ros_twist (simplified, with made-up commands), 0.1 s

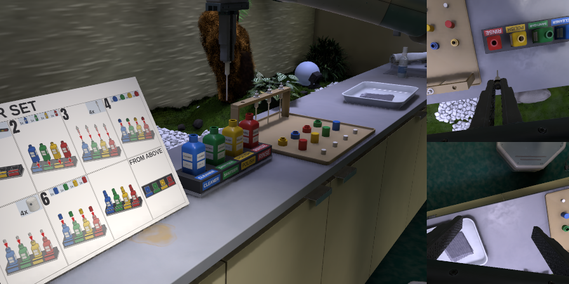R 481 -261 309, 0 0 -100, 14 99 0, 128. L 592 455 275, 0 -1 -100, -24 97 -1, 11. Base. Camera -354 1265 458, 74 -59 -32, -63 -78 1

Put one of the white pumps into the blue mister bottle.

right_twist: {linear: {x: 0.000, y: 0.000, z: 0.000}, angular: {x: 0.00, y: 0.00, z: 0.00}}
right_gripper: {position: 0.128}
left_twist: {linear: {x: -0.121, y: 0.194, z: -0.012}, angular: {x: 0.00, y: 0.00, z: 0.00}}
left_gripper: {position: 0.000}
cmd_vel: {linear: {x: 0.000, y: 0.000}, angular: {z: 0.00}}
